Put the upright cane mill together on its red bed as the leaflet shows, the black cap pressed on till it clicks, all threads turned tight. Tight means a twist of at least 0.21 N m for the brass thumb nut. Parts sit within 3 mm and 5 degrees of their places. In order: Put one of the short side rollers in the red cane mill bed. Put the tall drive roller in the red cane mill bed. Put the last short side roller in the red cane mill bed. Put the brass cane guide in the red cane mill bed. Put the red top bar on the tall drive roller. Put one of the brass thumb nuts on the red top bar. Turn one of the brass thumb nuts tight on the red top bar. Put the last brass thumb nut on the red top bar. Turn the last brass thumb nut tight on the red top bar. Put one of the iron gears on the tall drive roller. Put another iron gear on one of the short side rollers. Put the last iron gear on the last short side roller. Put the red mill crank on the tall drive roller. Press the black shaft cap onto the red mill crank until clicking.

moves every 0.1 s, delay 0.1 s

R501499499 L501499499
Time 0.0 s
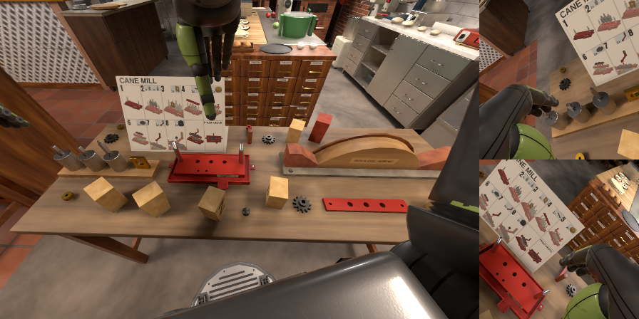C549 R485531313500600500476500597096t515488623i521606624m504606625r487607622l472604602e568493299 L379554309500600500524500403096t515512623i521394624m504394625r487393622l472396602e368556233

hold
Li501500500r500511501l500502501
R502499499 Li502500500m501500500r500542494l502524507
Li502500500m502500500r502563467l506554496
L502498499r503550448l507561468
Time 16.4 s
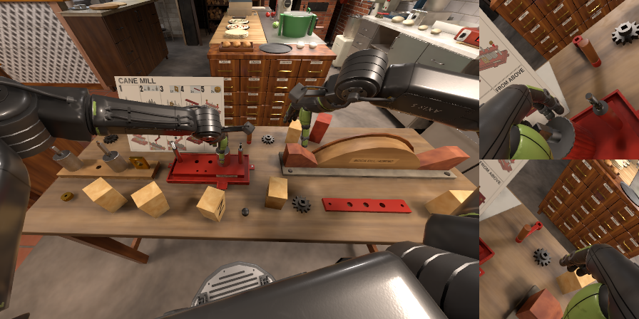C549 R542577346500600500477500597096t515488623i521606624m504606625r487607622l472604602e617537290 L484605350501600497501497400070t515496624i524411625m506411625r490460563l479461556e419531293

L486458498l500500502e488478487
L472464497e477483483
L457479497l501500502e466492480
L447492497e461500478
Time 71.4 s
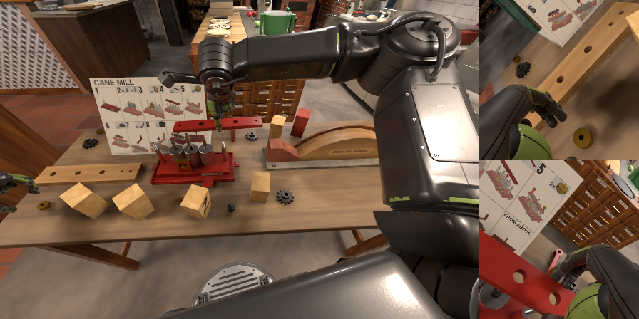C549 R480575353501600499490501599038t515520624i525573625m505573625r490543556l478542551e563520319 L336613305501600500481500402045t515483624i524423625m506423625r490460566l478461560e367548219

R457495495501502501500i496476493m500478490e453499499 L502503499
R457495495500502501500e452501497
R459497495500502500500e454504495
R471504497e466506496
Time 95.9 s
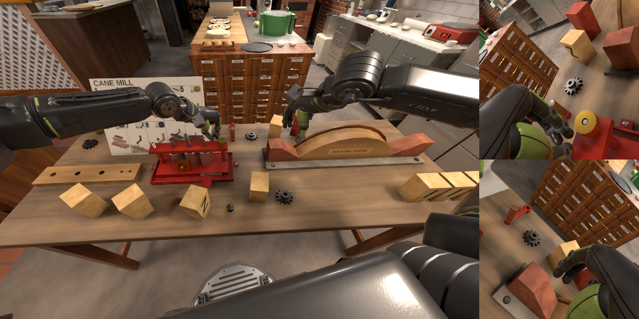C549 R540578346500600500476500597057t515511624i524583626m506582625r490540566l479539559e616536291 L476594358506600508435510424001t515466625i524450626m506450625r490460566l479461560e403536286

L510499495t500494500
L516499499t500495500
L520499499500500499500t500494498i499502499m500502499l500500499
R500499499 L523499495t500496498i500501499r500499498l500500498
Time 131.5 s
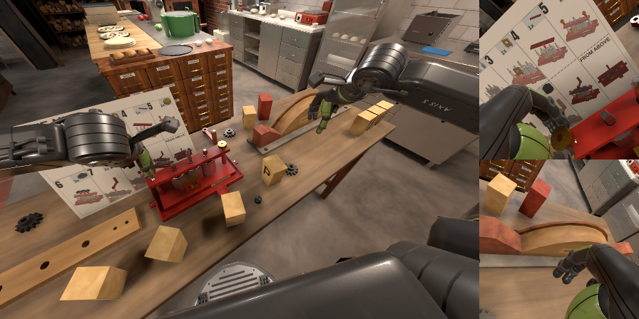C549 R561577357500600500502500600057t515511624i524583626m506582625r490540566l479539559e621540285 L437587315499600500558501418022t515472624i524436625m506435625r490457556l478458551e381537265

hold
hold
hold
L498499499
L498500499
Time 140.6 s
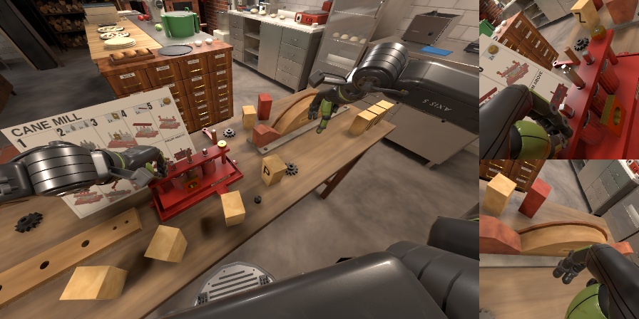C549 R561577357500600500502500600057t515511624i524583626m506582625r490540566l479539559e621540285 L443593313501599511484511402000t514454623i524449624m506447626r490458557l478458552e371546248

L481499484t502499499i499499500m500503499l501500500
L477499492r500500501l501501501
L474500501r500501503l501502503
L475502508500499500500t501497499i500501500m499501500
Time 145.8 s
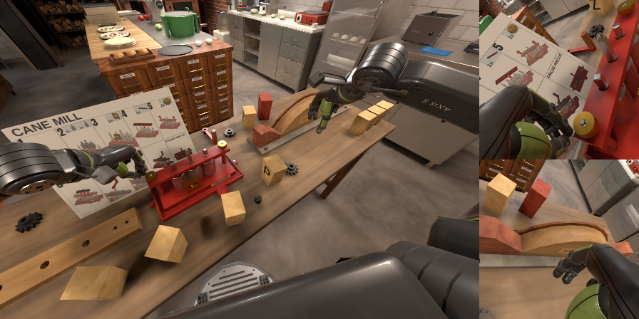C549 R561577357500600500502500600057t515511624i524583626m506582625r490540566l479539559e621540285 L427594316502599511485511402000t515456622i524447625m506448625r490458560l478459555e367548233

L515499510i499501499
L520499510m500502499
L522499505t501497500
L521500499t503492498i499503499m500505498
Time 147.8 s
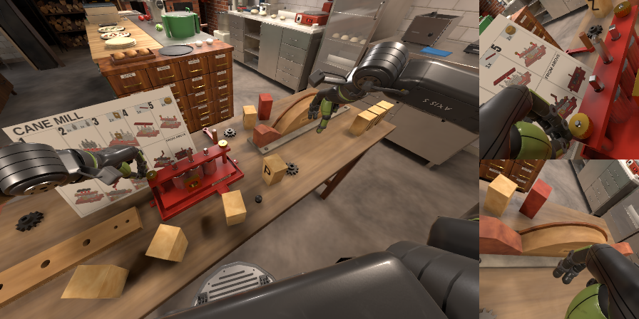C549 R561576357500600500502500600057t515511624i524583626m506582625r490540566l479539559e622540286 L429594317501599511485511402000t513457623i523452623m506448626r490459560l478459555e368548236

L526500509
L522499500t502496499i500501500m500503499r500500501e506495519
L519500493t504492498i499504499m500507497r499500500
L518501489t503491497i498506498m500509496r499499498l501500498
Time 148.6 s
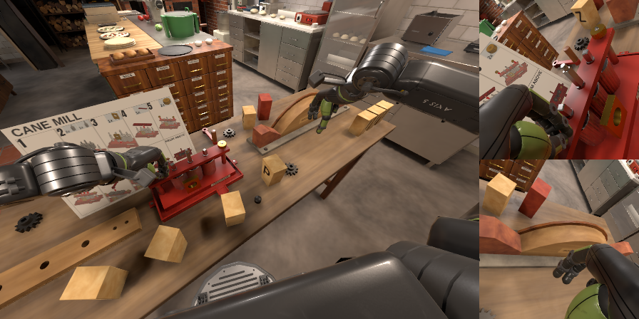C549 R561577357500600500502500600057t515511624i524583626m506582625r490540566l479539559e621540285 L443594314501599511485511402000t515453622i524448625m506447626r490458558l478458553e371546249

L485499477t501501500i499500500m500502498r500499498
L488499485r500500501l501501501
Li500501500r500501502l501502502
Li500501500r500501503l501502503
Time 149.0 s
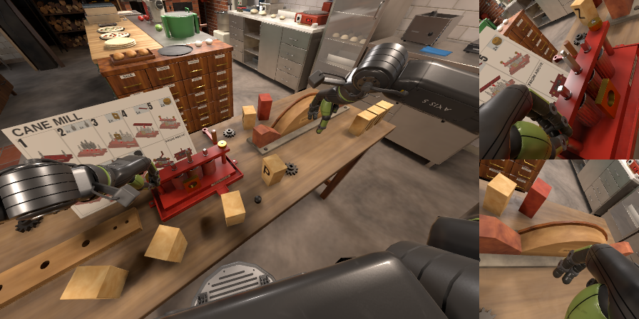C549 R561577357500600500502500600057t515511624i524583626m506582625r490540566l479539559e621540285 L439594307501599511485511402000t514454623i524447625m506447626r490457557l478459552e368547240

Lr500501502
hold
Li500501499r500500501
hold
Lm500502500
hold
Li499501500
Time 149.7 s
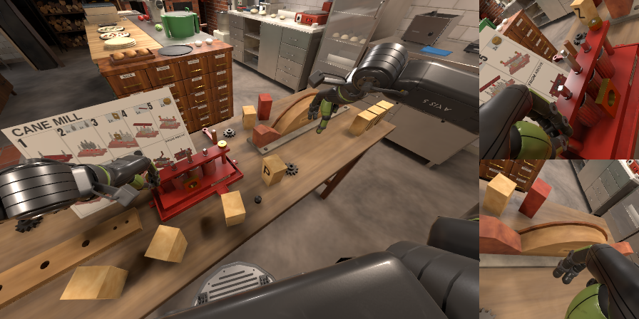C549 R561577357500600500502500600057t515511624i524583626m506582625r490540566l479539559e621540285 L439594307501599511485511402000t515455623i524447625m506448626r490458560l478460554e368547239

hold
Lm500501499
Ll500500501
hold
hold
hold
Lt501499499l501500500
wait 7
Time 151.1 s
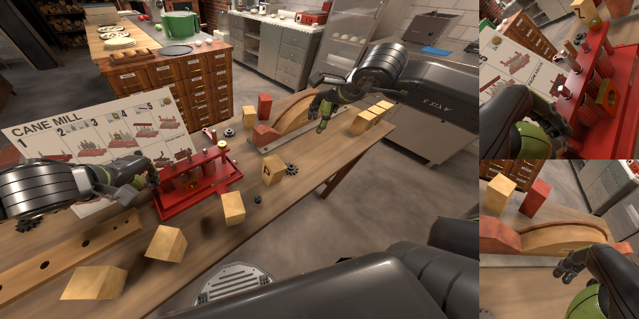C549 R561577357500600500502500600057t515511624i524583626m506582625r490540566l479539559e621540285 L439594307501599511485511402000t515455622i524447625m506448626r490458560l479460555e368547239

hold
hold
Lt501499500
hold
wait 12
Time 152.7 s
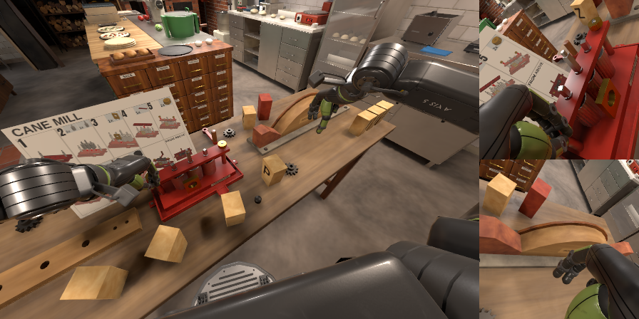C549 R561577357500600500502500600057t515511624i524583626m506582625r490540566l479539559e621540285 L439594307501599511485511402000t515455622i524447625m506448626r490458560l479460555e368547239

hold
hold
Lt501498500m500502499
hold
hold
hold
hold
hold
Lm500501499
Lt501499499
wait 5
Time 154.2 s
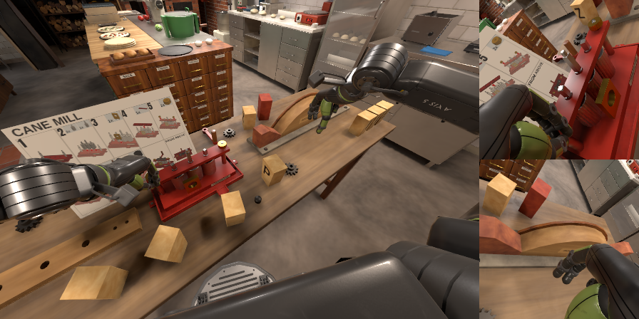C549 R561577357500600500502500600057t515511624i524583626m506582625r490540566l479539559e621540285 L439594307501599511485511402000t515455622i524447625m506448625r490458560l479460555e368547239

hold
hold
hold
hold
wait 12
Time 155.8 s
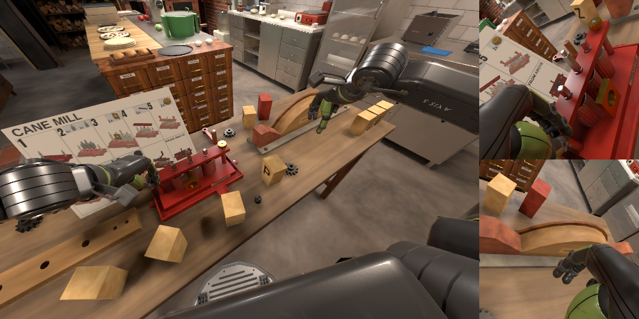C549 R561577357500600500502500600057t515511624i524583626m506582625r490540566l479539559e621540285 L439594307501599511485511402000t515455622i524447625m506448625r490458560l479460555e368547239

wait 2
R489501506t500505500i500496500m500495500 L499491500t501499500
R476504513500499500500i500495500 L498483501t501505501i500496500m500496501r500501501l500500501
R465506519t500505500i500495500m500495500 L495485508497502500500t501518502i501486501m500485501r500500502l500500502
R459507523500498500500t500504500 L492491515494504501500t501527502i502479501m500477501r500499503l500500503
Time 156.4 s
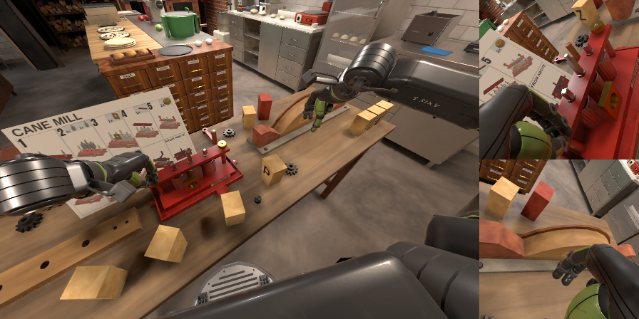C549 R556578360500600500501500600050t515514624i524579626m506579625r490540566l479539559e618538290 L439591308501599511485511402000t515456623i524447625m506447626r490459561l479460555e368546239

R456508526t501515498i499493499m500493499r500500498l500500498 L491495518494504501500t500523501i500481500m500480500r500499503l500500502
R455508526501498500500t500503500i500497500m500498500r500500499l500501500e463487534 L491498517494504501500m500489499r500500502l500500502e504493510
R455507525501498500500t500497500i500501500m500501500r500500501l500500501 L495499510t500504499
R456507525501498500500t499493501r500500501 Lr500501501
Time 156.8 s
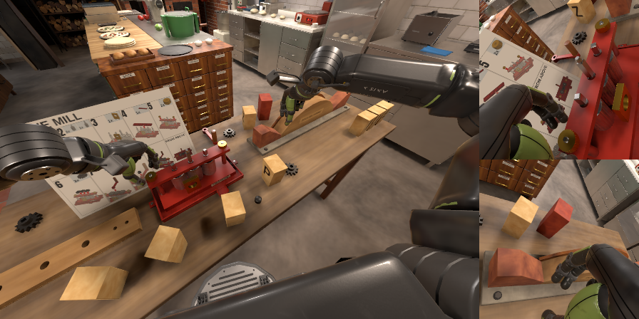C549 R537582370500600499498501600034t516525623i523573625m506573625r490540565l479539558e604532304 L436589314500600501479501402043t515482625i524425626m506424626r490458564l478460558e370543242

R456508524501498500500 L500499498500500500500l501501501
R456507525501498500500 L500500498t499500501m501501500r500501501
R456507526 L500505499r500501501
R456508526501498500500 L500510499
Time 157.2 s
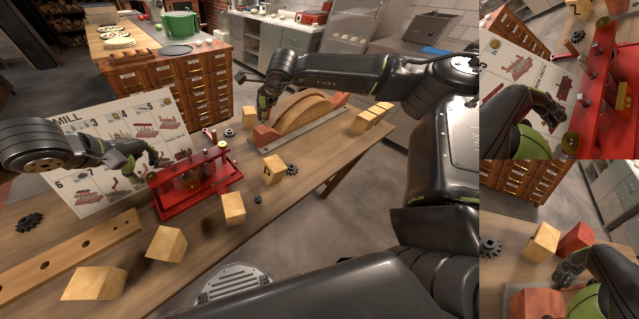C549 R518586382501600500495501600044t515518624i523576625m506576625r490540566l479539560e585531317 L435589315500600500478500402045t515483624i524424626m506423625r490459565l479461559e370543243

R455508526 L500512499
R456508525501498501500 L500511499
R458511524501498501500 L501507499
R462517523501498500500
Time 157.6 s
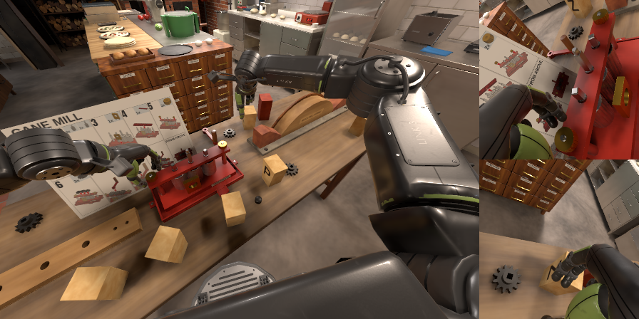C549 R498590393500600499493501600044t515518624i523576625m506576625r490540566l479539560e563535324 L435594315500600500478500402044t515483625i524424626m507424625r490460566l479461560e370545243

R473529517 L501499499
R486540509
R497539504
R502531501
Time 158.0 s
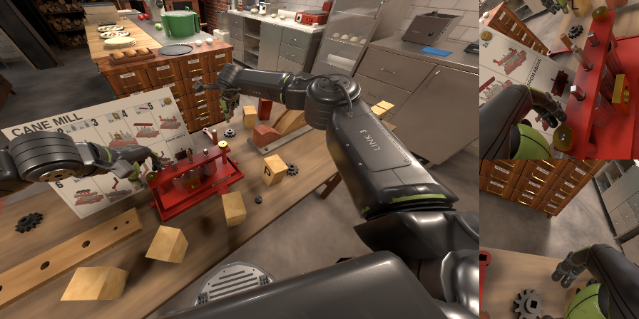C549 R485603400501600499491501600044t515518624i523576625m506576625r490540566l479539560e546544326 L435595315500600500478500402044t515483625i524424626m507424625r490460566l479461560e370545243

R503517500
hold
hold
hold
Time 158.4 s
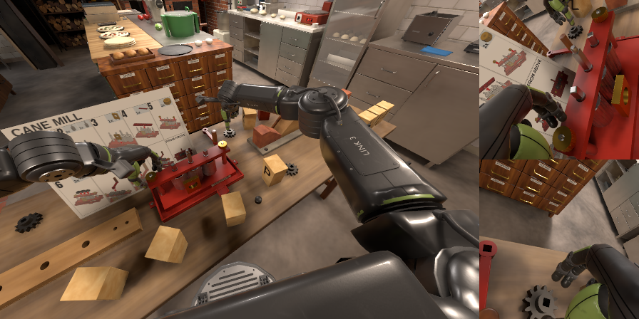C549 R485612401500600500491500600044t515518624i523576625m506576625r490540566l479539560e545549326 L435595315500600500478500402044t515483625i524424626m507424625r490460566l479461560e370545243

hold
hold
R502499499
R504499499 L502499500
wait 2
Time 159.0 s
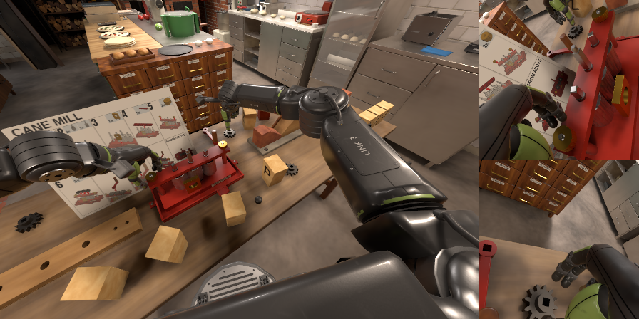C549 R485612401500600500491500600044t515518624i523576625m506576625r490540566l479539560e545549326 L435595315500600500478500402044t515483625i524424626m507424625r490460566l479461560e370545243

hold
Lt500494500i500506500m500505500
hold
Lt500494500i500506500m500505500
Lt500494500i500506500m500506500
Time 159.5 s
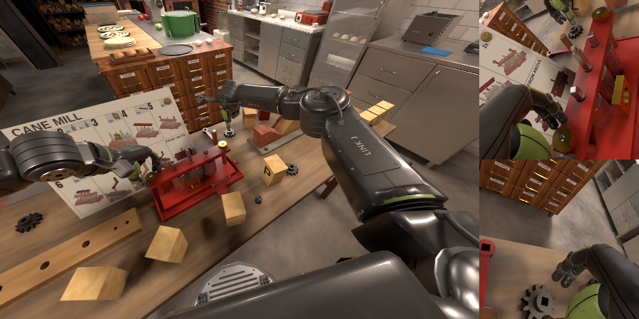C549 R485612401500600500491500600044t515518624i523576625m506576625r490540566l479539560e546549326 L436595315500600500478500402036t515479625i524428626m507427626r490460566l479461560e370545243

Lt500495500i500506500m500505500
Lt500494500i500506500m500506500
Lt500499500i500506500m500506500
Lt501492498i499504499m499503499
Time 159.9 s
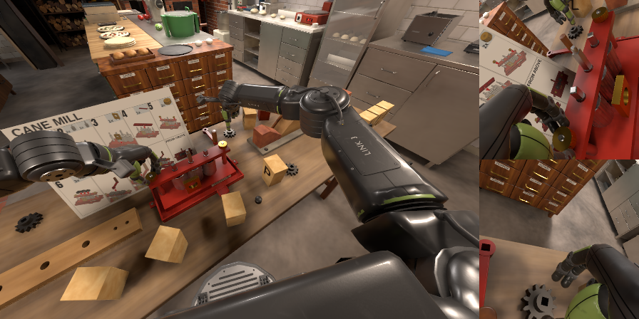C549 R485612401500600500491500600044t515518624i523576625m506576625r490540566l479539560e546549326 L436594315500600500478500402025t515475625i524435626m507434626r490460566l479461560e370545243

Lt502475492i498512496m499510495r500500498l500499498
Lt505460482i497519492m499517491r500500497l500500497
R502503500 Lt505456478i497522491m499520490r500500497l501500497
R505512503 Li496523491m499521490r500500497l501500497
R505520504 Lr500500497
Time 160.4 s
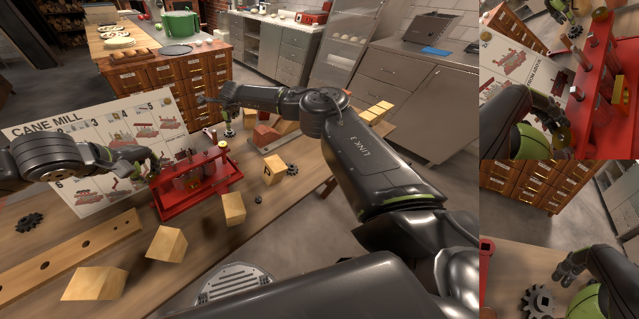C549 R486613401500600500491500600044t515518624i523576625m506576625r490540566l479539560e546549326 L436595315500600500478500402020t515471624i525436625m506435625r490460563l479461557e370546243

R503523502 Lr500500497l500500498
R501518499 Lr500500497l500500498
R501509498
R501501499 Lr500499498l500499498
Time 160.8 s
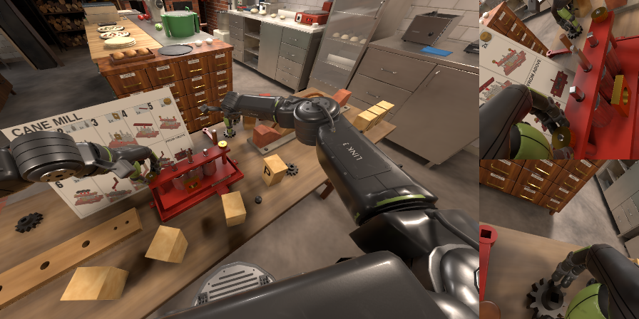C549 R487622402500600500491500600044t515518624i523576625m506576625r490540566l479539560e544555326 L436595315500600500478500402020t515471624i524436626m506435625r490460559l479461554e370546243

hold
hold
Li496523490r499499499l500499499
hold
R500499499
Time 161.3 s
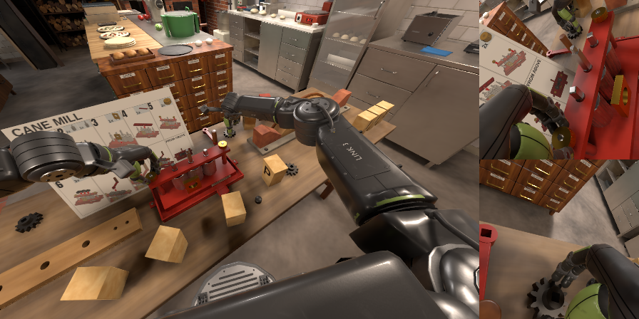C549 R487622402500600500491500600044t515518624i523576625m506576625r490540566l479539560e544555326 L436595315500600500478500402021t514471624i522435626m506435625r490459557l478459552e370546243

Li499524490r500499499l500499499
hold
hold
hold
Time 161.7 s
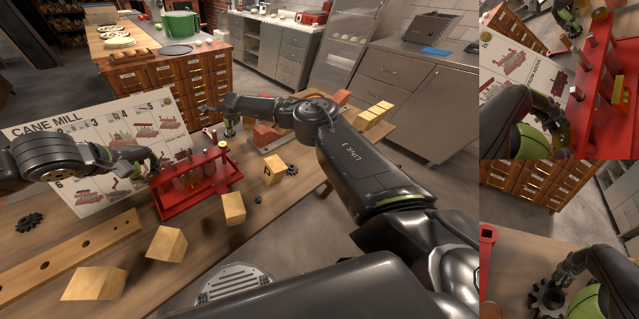C549 R486622402500600500491500600044t515518624i523576625m506576625r490540566l479539560e544555326 L436595315500600500478500402020t515471624i525436625m506436625r490458556l478458551e370546243

L501498500500517501500
L501498500500534501500
L501498500501533500500
L501498500501518499500
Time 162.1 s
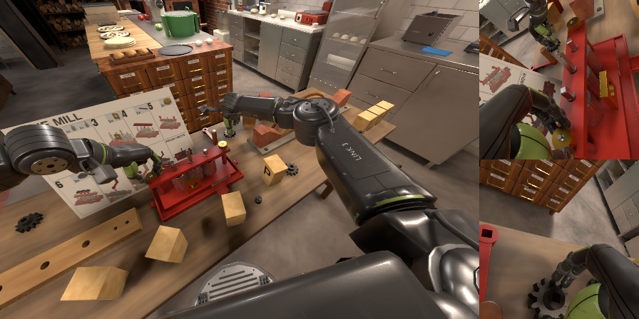C549 R486622402500600500491500600044t515518624i523576625m506576625r490540566l479539560e544555326 L436595315500600500449500414020t515471624i525436625m506436625r490458556l478458551e369546241

hold
hold
L501498500501517501500
L501499500501534501500
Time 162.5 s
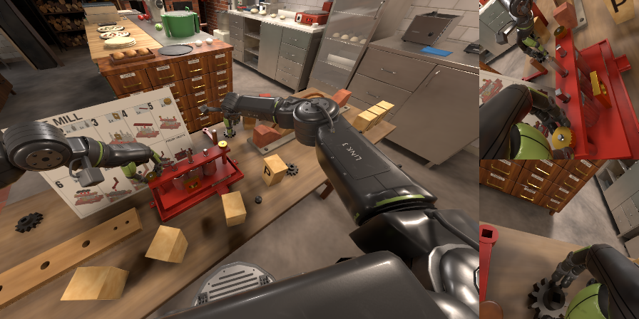C549 R486622402500600500491500600044t515518624i523576625m506576625r490540566l479539560e544555326 L436595315500600500439500421020t515471624i525436625m506435625r490458556l478458551e369547241

L501499501500543500500
L501499500500548500500
L502499500500542500500
L502499499500523500500
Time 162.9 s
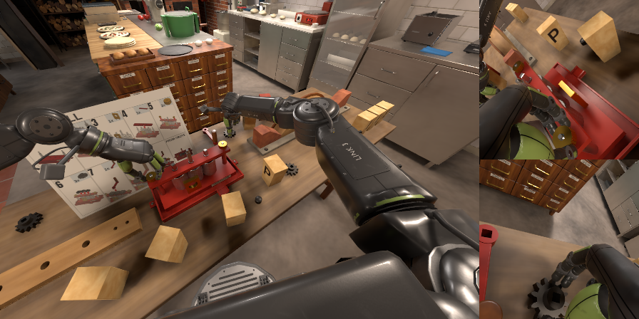C549 R486622402500600500491500600044t515518624i523576625m506576625r490540566l479539560e544555326 L435594315500600500404500473019t520471624i525436625m505436625r490458556l478458551e371549247

Lt497458479i495524490m500518491r500499500
L502499498
Rm501501501
L502499498500510500500t496458479
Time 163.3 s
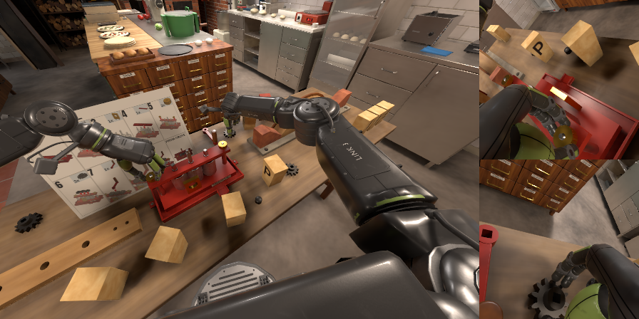C549 R486622402500600500491500600044t515518624i523576625m506576625r490540566l479539560e544555326 L435594315500600500401501485019t521471624i525435625m505437625r490457556l478458551e373550251

L502500498500529501500
L503500498500534500500
L502500498499520500500t494458479
Rm499500500
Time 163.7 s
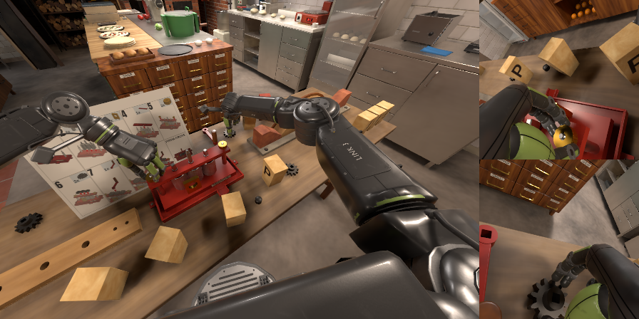C549 R486622402500600500491500600044t515517624i523576625m507576625r490540566l479539560e544555325 L436594315501600501402501519019t522471624i525435625m505439624r490457556l478458551e376552258

hold
Lt492458478m501516492
Lt496475491i497514495m501509496
Rm500501500 Lt499498500i500501500m500501500
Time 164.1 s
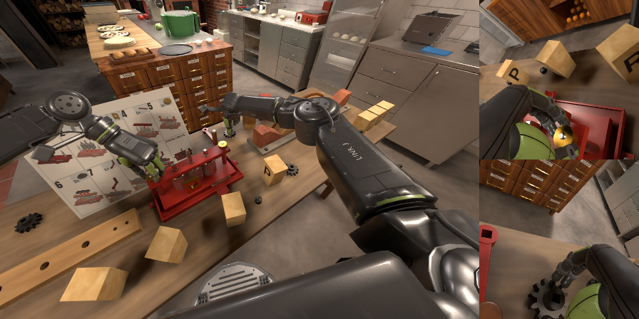C549 R486622402500600500491500600044t515517624i523576625m506576625r490540566l479539560e544555325 L436594315501600500402501521019t522471624i525435626m505438624r490457556l478458551e377552259

Lt500502500i500498500m499498500
Lt500504500i500496500m499496500
L501500498500501500500t498508500i500491500m500491500r500501502l500501501
Lt495511500i500491500m501486500r500503503l500502504
